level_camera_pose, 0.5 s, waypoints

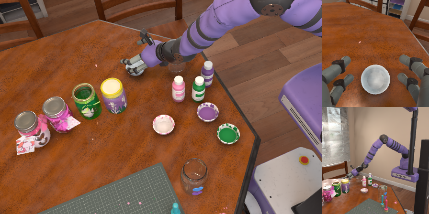R -128 862 741, -67 60 44, 54 0 84, 84, tips 18 -50 147, 18 50 147, -18 50 147, -18 -50 147. Camera 948, -4 85 52, 100 4 0
R468716435433560544554500584084t500500500i500500500m500500500r500500500

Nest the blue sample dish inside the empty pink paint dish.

R467718436433560543554500584084
